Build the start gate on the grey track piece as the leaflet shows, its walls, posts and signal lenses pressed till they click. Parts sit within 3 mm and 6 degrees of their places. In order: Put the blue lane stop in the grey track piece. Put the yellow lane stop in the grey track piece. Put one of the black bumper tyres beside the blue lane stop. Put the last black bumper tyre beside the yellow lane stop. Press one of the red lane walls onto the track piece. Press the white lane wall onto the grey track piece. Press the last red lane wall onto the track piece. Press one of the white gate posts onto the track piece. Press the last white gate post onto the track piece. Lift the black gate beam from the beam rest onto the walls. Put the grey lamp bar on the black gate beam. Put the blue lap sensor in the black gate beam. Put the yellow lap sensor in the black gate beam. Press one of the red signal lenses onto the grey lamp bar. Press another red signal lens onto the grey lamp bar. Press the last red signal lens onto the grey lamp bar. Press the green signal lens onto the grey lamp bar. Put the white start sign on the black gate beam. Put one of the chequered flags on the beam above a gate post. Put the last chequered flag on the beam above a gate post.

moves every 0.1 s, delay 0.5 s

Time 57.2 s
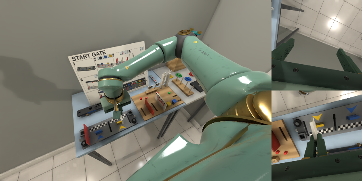C548 R475611307501600500410501455005e533542341 L375573259500600500418500442110e378512187

hold
R501500500
hold
hold
R500502500
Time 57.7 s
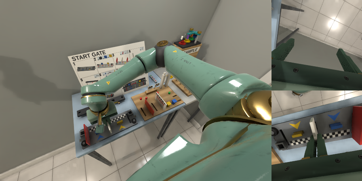C548 R465621302500600500410500455005e525548338 L375573259500600500418500442110e378512187

R500504500
R501505500
R501505500
R501505500
R501505500
R501507500
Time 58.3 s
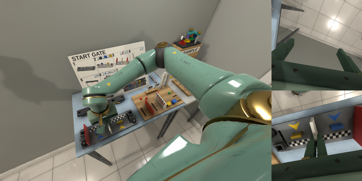C548 R465622302500600500410500456005e525549338 L375573259500600500419500442110e378512187

R501505500
R501506500
R501508500
R501510500
R501512500
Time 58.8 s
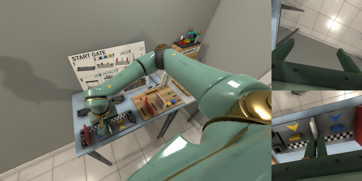C548 R465625302500600500410500456005e525551338 L375573259500600500419500442110e378512187

hold
R500500501
hold
hold
hold
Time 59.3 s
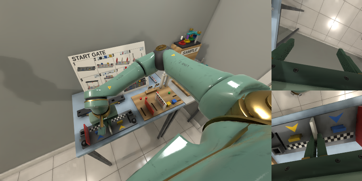C548 R465625303500600500410500456005e525551338 L375573259500600500419500442110e378512188

hold
hold
R500500500
hold
hold
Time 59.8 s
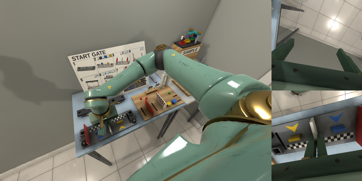C548 R465625302500600500410500456005e525551338 L375573259500600500418500442110e378512187

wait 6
R500500500500500500510
R500500500500500500508
hold
hold
R501494499
R501485500
R502472501
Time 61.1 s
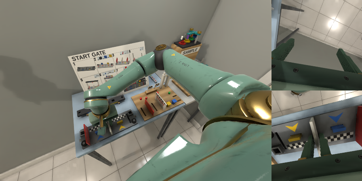C548 R465625302500600500410500456013e525551338 L375573259500600500418500442110e378512187

R505461502
R517461507
R535472517
R549487524500500499507
R556497526
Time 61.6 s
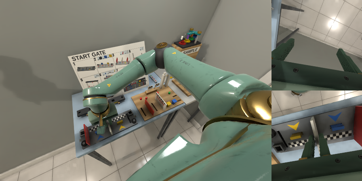C548 R465619302500600500410500456013e526547338 L375573259500600500418500442110e378512187

R556502526
R556504526
R556504526
R556504526
R550507524
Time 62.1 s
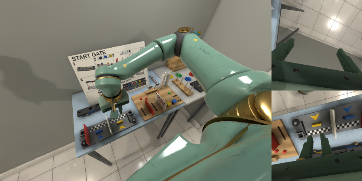C548 R484607311500600500410500456020e547537342 L375573259501600500418500442110e378512187

R541513519
R528517513
R515518506
R505514502500500500500
hold
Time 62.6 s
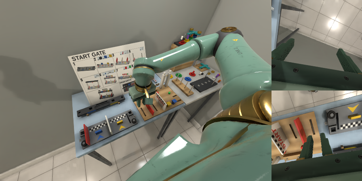C548 R511610325499600500410500456020e581537336 L375573259501600500418500442110e378512187

hold
hold
hold
R500509499
R500518499
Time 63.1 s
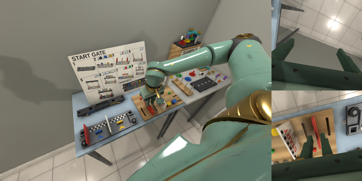C548 R518617328500600500410499456020e588540333 L375573259500600500419500442110e378512187

R500521500
R500517500500500500500
R500509499
hold
R501500500
R501500500500500500480
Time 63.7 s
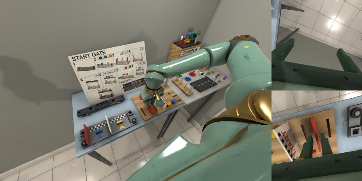C548 R518622328500600500410500456020e586542333 L375573259500600500418500442110e378512187

hold
hold
hold
R500498500
R500490500
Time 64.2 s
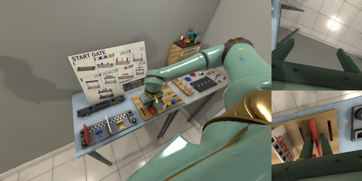C548 R518625328500600499410500456019e585543334 L375573259500600500418500442110e378512187

R498480499
R490470495
R479465490
R465473482
R454485477
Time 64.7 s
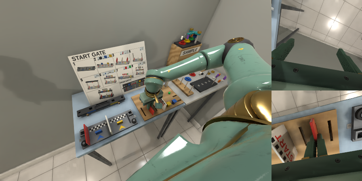C548 R518624328500600499410500456005e586543333 L375573259500600500418500442110e378512187

R448496475
R450503476
R465515482
R481525489
R492526496
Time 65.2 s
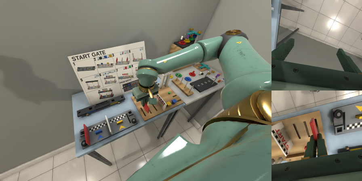C548 R505610322501600500410501456005e573538339 L375573259500600500419500442110e378512187

R498520499
R500511500
hold
hold
hold
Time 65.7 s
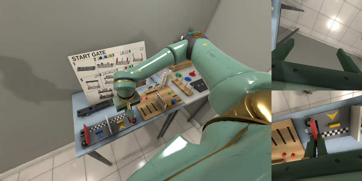C548 R489618314501600500410501456005e553544342 L375573259500600500418500442110e378512187

R501501500
R500503500
R500505500
R500505499
R501505499
R501505500
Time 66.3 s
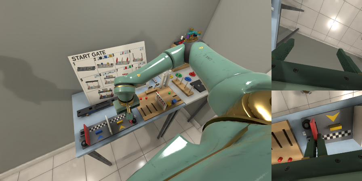C548 R489621314500600500410500456005e553546342 L375573259500600500419500442110e378512187

R501506500
R501508500
R501510501
R500507500
R500508501
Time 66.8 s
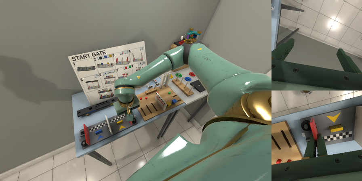C548 R489624314500600500410500455005e552547342 L375573259500600500418500442110e378512187

R500511501
R501512501
R500500501
hold
hold
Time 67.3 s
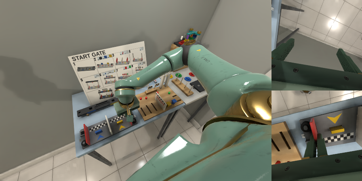C548 R489625314500600499410500456005e552548342 L375573259500600500418500442110e378512188

hold
hold
hold
R500500500
hold
hold
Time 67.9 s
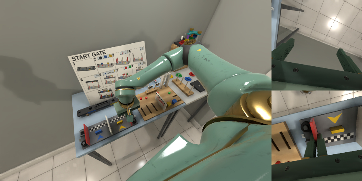C548 R489625314500600499410500456005e552548342 L375573259500600500418500442110e378512187

hold
hold
hold
hold
hold
R500500500500500500510
R500500500500500500508
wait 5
R501493499
R501484500
R502471502500502500500
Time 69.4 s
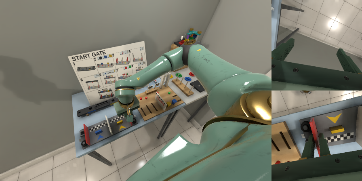C548 R489625314500600499410500456013e552548342 L375573259500600500418500442110e378512187

R504460505500504500500
R515460515500511500500
R528468529500520500517
R537476539500528500500
R540481541500531499500
R539483541500533499500
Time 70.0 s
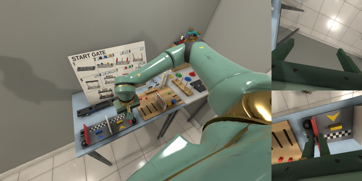C548 R490617314500600500410500457013e555542342 L375573259500600500418500442110e378512187

R538484539500534499500
R537484538500535500500
R536485538500534500500
R536484538500534499500
R537484539500534499500
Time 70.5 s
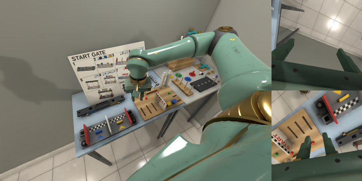C548 R505602331500600500400500498030e579536337 L375573259500600500418500442110e378512187

R538484540501533499500
R540484541501532499500
R537488538501527499500
R531496533500521499500
R521505523500514499500
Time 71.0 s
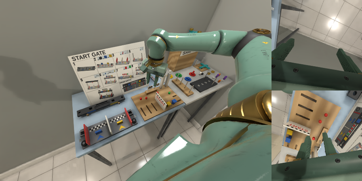C548 R524594351499600499418500557030e594536329 L375573259500600500418500442110e378512187

R510513511
R504512503
R501506501
R500501500501500500500
hold
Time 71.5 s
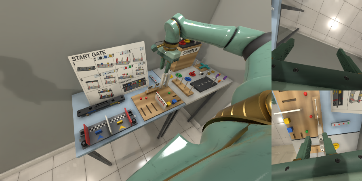C548 R541589370499600499453501588030e598536325 L375573259500600500418500442110e378512187

hold
R501504500
R500512500
R500520500
R500525500
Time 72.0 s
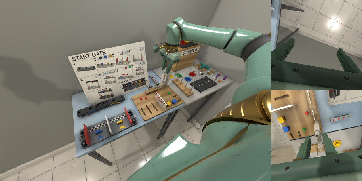C548 R543593372500600500456500590030e598537325 L375573259500600500419500442110e378512187

R500528499
R500528499
R501524500
R501517500
R500510499
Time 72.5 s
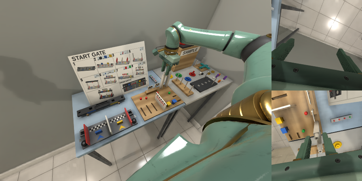C548 R543599372500600500456500590030e598539326 L375573259500600500418500442110e378512187

R500504499
hold
R501500500501500500470
hold
R500499500
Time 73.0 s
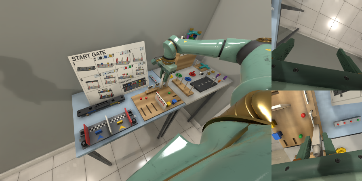C548 R543611372500600500456500590030e597541326 L375573259500600500418500442110e378512187

hold
hold
R500493499
R500483499
R499470499
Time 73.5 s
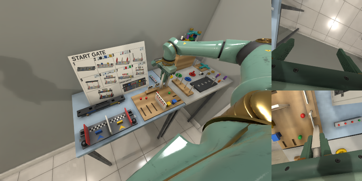C548 R543612372500600501456499590015e597541326 L375573259500600500419500442110e378512187

R497458498e502488499
R492449494
R486445489
R475452482
R464463474
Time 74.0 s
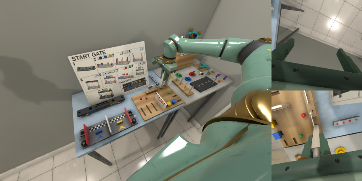C548 R542605372499600501456499590015e598540326 L375573259500600500418500442110e378512187

R456478468
R452492465
R451502464
R450506464
R449506464e462496517
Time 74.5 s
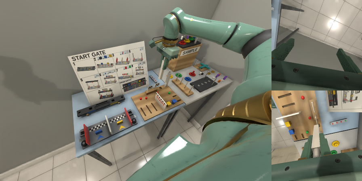C548 R532581365500600501456499590015e595533328 L375573259500600500418500442110e378512187

R450506463
R450506463499500501500
R450507463
R449507463
R449506463
